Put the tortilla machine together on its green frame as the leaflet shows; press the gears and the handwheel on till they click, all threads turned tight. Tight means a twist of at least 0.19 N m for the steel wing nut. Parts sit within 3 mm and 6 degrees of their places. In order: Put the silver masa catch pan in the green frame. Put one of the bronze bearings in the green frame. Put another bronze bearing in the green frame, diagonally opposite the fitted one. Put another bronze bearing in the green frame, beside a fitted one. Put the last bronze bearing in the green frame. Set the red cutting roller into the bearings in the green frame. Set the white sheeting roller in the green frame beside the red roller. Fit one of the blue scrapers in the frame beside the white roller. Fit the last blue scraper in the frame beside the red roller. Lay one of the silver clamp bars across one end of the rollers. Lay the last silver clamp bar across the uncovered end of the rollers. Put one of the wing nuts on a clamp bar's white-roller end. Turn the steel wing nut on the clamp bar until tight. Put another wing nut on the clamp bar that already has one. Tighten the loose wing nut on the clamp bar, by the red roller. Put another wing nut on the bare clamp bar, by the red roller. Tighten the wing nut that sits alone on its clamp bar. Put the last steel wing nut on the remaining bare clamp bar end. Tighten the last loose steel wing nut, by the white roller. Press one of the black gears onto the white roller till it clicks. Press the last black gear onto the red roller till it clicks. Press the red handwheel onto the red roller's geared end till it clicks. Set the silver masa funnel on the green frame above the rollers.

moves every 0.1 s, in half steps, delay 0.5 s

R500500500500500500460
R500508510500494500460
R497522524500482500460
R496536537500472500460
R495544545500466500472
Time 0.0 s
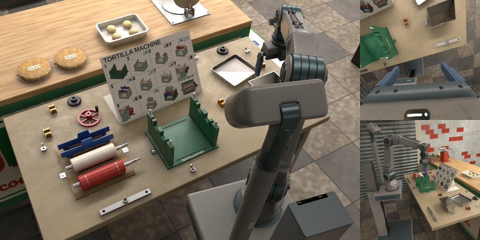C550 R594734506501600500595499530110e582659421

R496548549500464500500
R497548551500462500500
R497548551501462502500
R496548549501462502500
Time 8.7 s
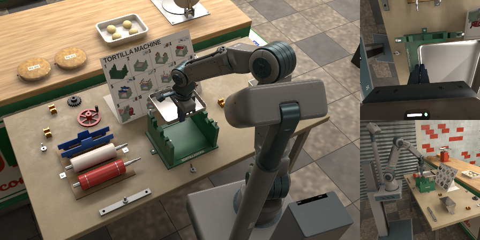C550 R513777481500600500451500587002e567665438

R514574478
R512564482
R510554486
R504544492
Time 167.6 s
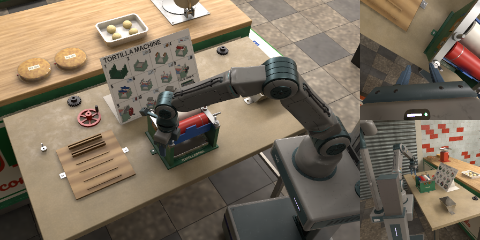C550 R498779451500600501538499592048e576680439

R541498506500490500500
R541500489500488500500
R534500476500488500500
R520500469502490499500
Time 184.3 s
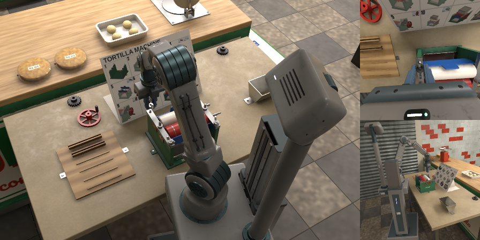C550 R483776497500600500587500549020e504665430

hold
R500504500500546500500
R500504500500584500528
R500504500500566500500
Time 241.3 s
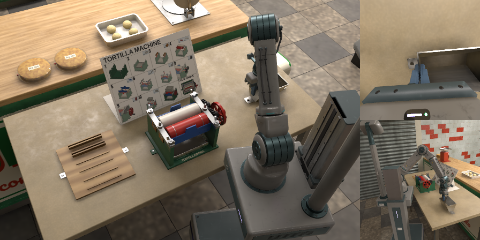C550 R597810553500600500587500549003e575686501

R445422460
R428444446
R419462440
R416474436
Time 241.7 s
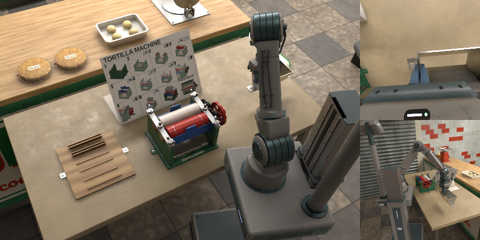C550 R596789552500600501587500549003e574676490

R415476435
R414476436
R414476436
R414476436
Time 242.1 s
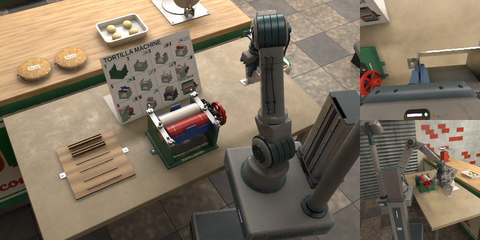C550 R584775543500600501587500549003e572667474

R415476435
R415476435
R415478435
R414478436
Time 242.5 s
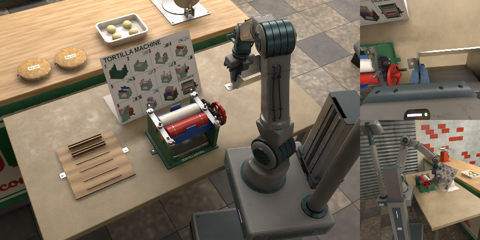C550 R566770530500600501587500549003e572662460

R414478436
R415476435
R415476435
R414476436
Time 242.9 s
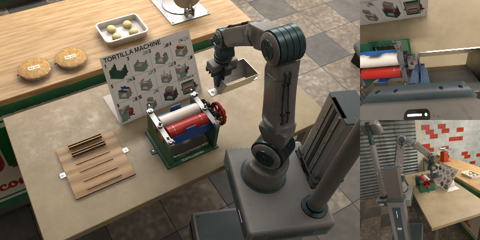C550 R547765517500600501587500549003e575659449

R414478436
R415482435
R418488435497500500500
R424512441
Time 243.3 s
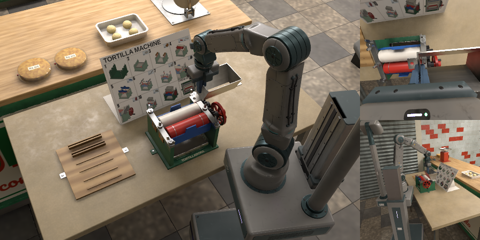C550 R528760504500600501587500549003e576658444

R434536451500500500500
R461546471
R485540489
R500522500
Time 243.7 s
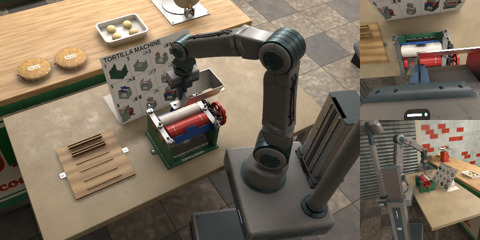C550 R510756490500600501587500549003e573658442

hold
hold
hold
hold
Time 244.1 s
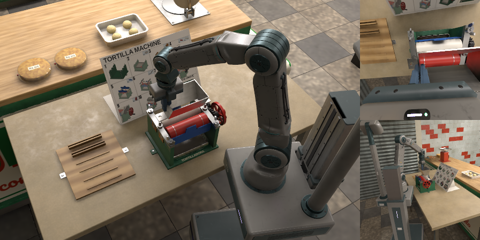C550 R498763482500600500587500549003e564660443

R503510500
R504520502502500499500
R504526502
R501526502
R502524499
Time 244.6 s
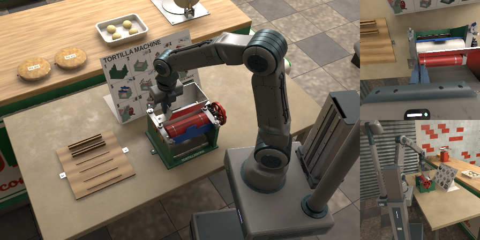C550 R498765482500600500587500549003e562661443

R503522500
R501512502
hold
hold
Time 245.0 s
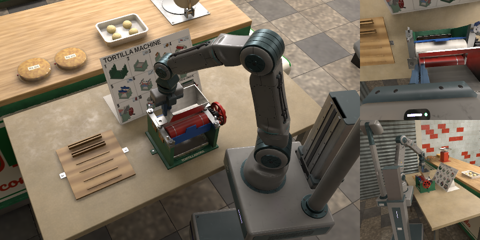C550 R499769482500600500587500549003e561661444

hold
R501500502500500500515
hold
hold
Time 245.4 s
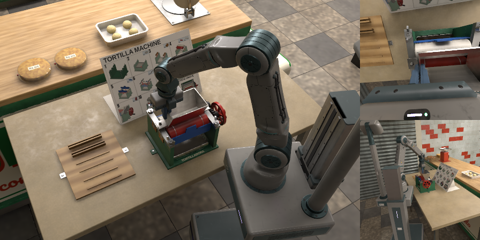C550 R499773482500600501587500549003e558662444

hold
hold
hold
R500484500
R499464498
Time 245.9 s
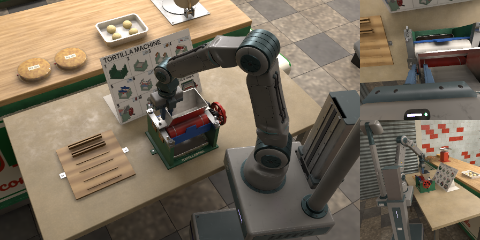C550 R499773482500600500587500549018e558662445

R499440498
R502424499
R500412500
R500410500500500500540
R499414498500500500540
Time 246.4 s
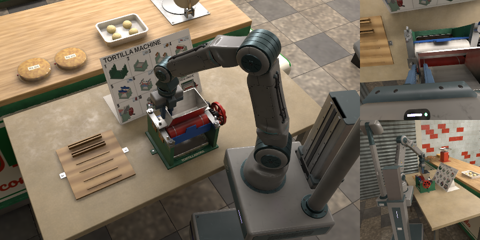C550 R499771482500600500587500549018e559662444

R499422498500500500540
R500440500499500498514
R500460500
R498482501
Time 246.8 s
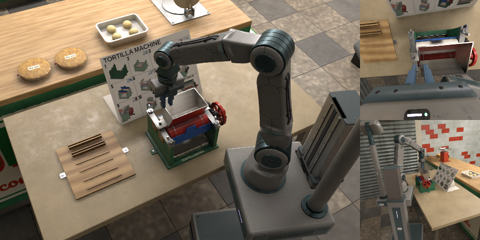C550 R499757482500600501587500549018e567660442

hold
hold
hold
hold
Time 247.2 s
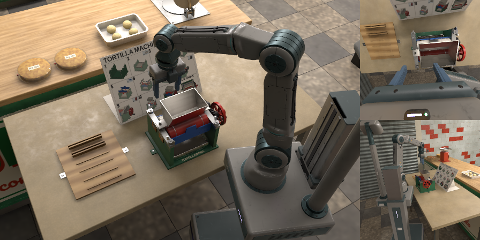C550 R499739482500600500587500548070e572658440

hold
hold
hold
hold
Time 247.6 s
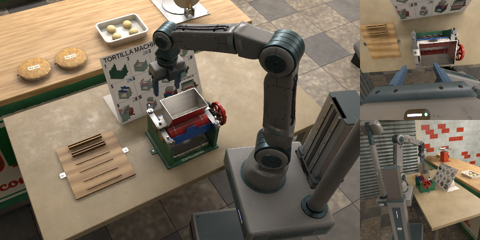C550 R499738482500600500587500548070e572658440

hold
hold
hold
hold
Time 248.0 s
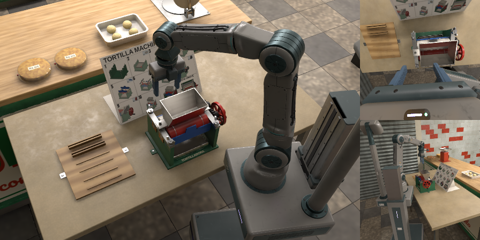C550 R499738482500600500587500548070e572658440

done
